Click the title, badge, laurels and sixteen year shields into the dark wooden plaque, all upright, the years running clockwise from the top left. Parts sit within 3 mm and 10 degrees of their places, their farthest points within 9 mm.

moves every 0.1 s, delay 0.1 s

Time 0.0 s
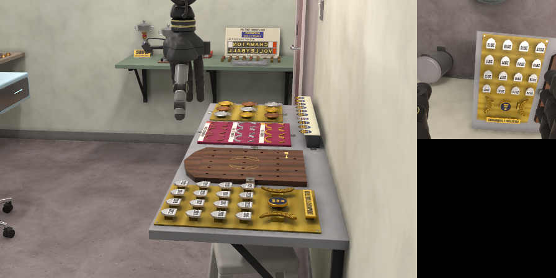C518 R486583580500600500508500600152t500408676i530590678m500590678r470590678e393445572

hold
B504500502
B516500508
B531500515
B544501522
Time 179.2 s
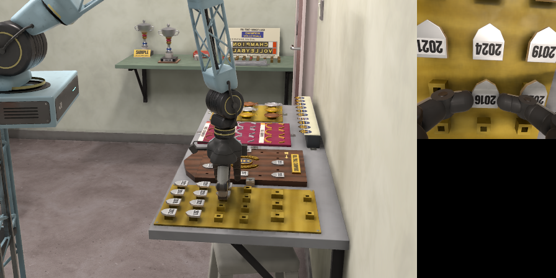C518 R512660614501600503512496599029t500471658i530610668m500524660r470609668e480481594

R504484505501500500500i500496502r500494504
R510484513i500495502
R517488522502500500500
R524492531
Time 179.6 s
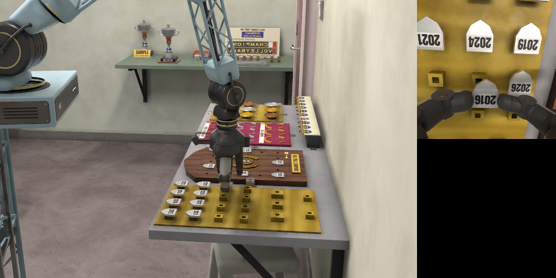C518 R516653620501600505512495599029t500471658i530603672m500524660r470603673e477478593

R528494536502500500500i500499501
R531496541502500499500
R533499543503500499500
R533501542
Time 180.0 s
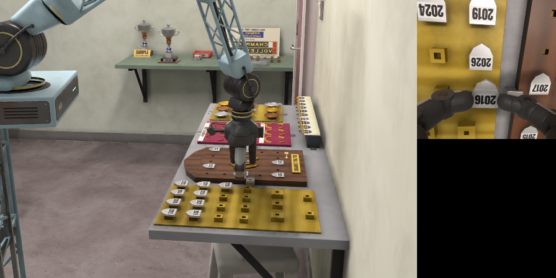C518 R529652637501600508512492599029t500471658i530603672m500524660r470602673e480482598

R530503539503500500500
R526505534
R521507528502500499500
R515510520
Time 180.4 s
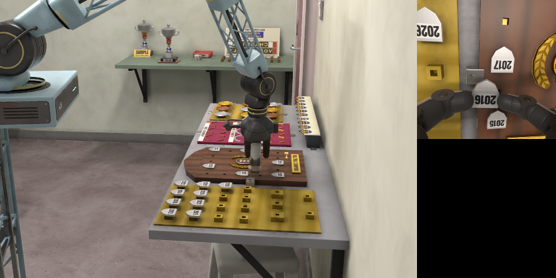C518 R540654652501599510512490599029t500471658i530602673m500524660r470602673e485491604

R510511513501500499500
R505511506
R502508502501500499500
hold
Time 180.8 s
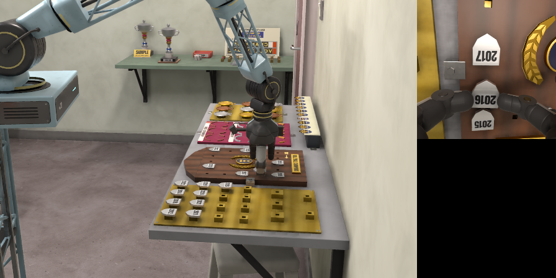C518 R542658655501599511512489599029t500471658i530602673m500524660r470602673e488496606

hold
hold
hold
R500500499
R500501499
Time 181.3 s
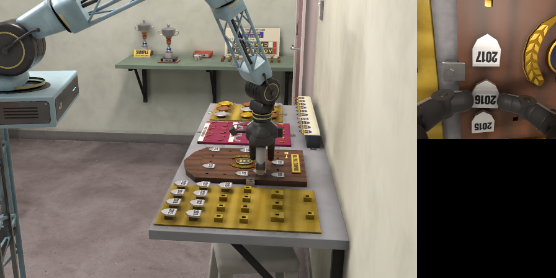C518 R542658655502599512512488599029t500471658i530602673m500524660r470602673e488496606

R500503499
R500504499
R500504500500499500500
R500503500
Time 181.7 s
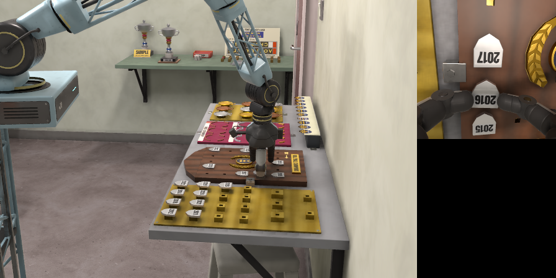C518 R542660655502599512511488599029t500471658i530602673m500524660r470602673e488496606

R500502500
hold
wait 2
Rt500501500m500499500
Rt500499500m500501500
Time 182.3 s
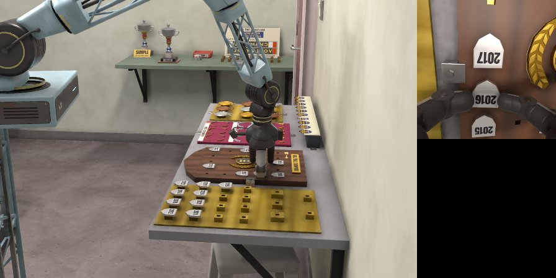C518 R542660655502599512511488599029t500472658i530602673m500524660r470602673e488497606

hold
R500500500t500498500m500501500
Rt500497500i500509495m500503500r500509494
Rt500498500i500515490m500503500r500515490
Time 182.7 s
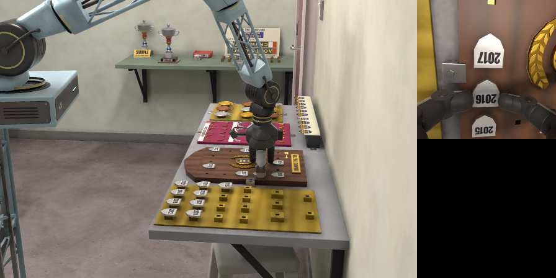C518 R542661655502599512511488599031t500471658i530603672m500525660r470602673e488497606

Rt500499500i500516489r500516489
R500500500499500500500i500513490r500512491
R499499500497501501500i500509493r500509493
R499497501495501501500t500503500i500506495m500498500r500507495
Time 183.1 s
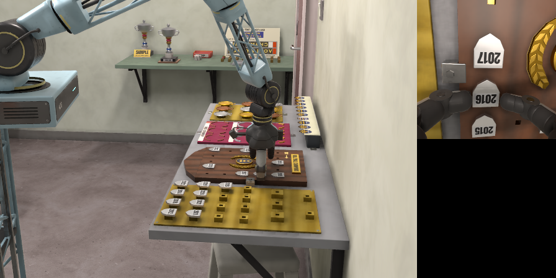C518 R542661655502599511511489599035t500469658i530618662m500528660r470618662e488497606

R499497502496500500500t500507500m500494500
R500497501t500510500m500491500
R500498500499500500500t500499500m500499499
Rt500499500i500499501m500500499r500500499
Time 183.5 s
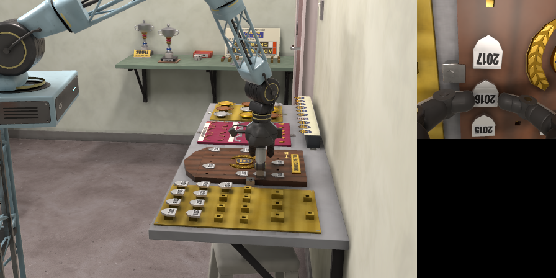C518 R542660655501600507511493599025t500474658i530624657m500523660r470624658e487496611

Ri500501500m500498500r500502498
R500501499t500503500m500496500
R500502499t500505500m500496500
R500504500t500506500m500496500
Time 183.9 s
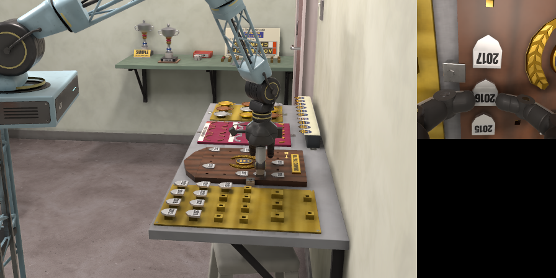C518 R542660655501600506512494599022t500475658i530625657m500520660r470622660e487496612

R500506500
R500509500t500503500
R500513501t500503500
R500517501t500498501r500502498
